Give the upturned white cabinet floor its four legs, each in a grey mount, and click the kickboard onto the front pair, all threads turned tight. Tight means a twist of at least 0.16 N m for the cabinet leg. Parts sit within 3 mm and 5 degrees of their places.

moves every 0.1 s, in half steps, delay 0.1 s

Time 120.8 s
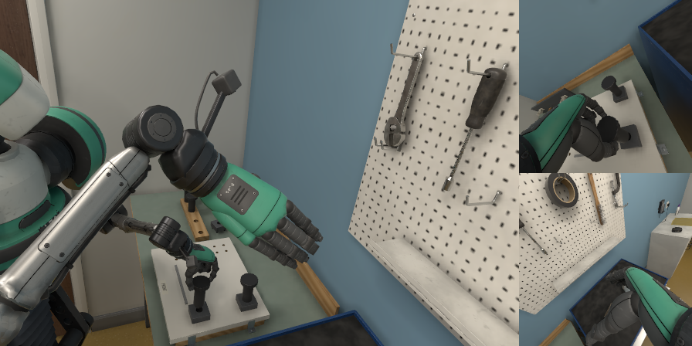C525 R516568357539567562577513437096t515488623i521606624m504606625r487607622l472604602e434582288 L478680439500600500423499436031t515485624i515423625m507455562r490457556l478458551e399657478

L500508497502500497500
L500510497502500497500
L500510500
L500510500
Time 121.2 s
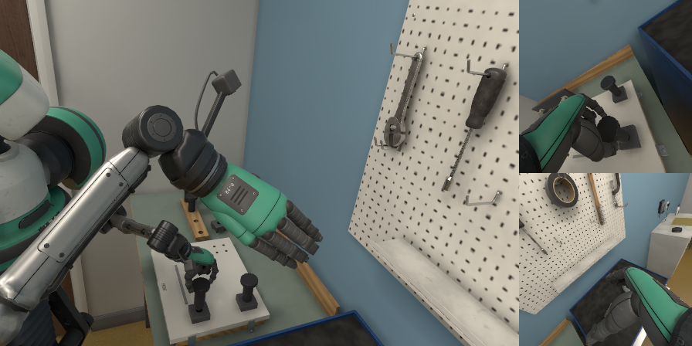C525 R516568357539567562577513437096t515488623i521606624m504606625r487607622l472604602e434582288 L478682439502600501423502436031t515485624i515423625m507455562r490457556l478458551e398657478

L500510500
L500508500
L500508500
L500506500
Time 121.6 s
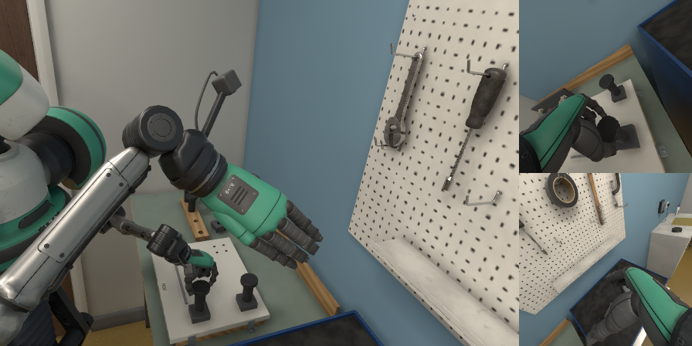C525 R516568357539567562577513437096t515488623i521606624m504606625r487607622l472604602e434582288 L478684439502600502423503436031t515485624i515423625m507455562r490457556l478458551e397657478

hold
L500500500
L500500500500500500500
L502500501
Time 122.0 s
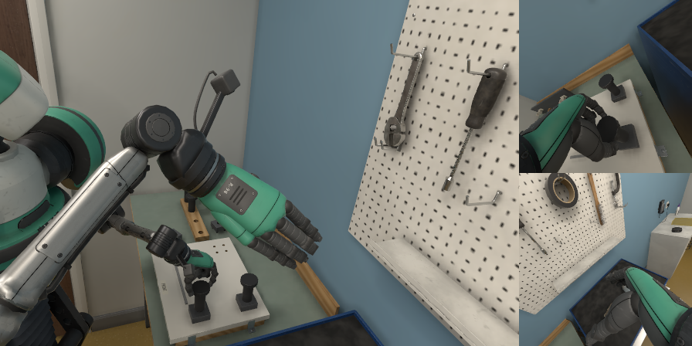C525 R516568357540567562577513437096t515488623i521606624m504606625r487607622l472604602e434582288 L478684439503600502423503437031t515485624i515423625m507455562r490457556l478458551e397657478

hold
hold
hold
L499500502500514500500
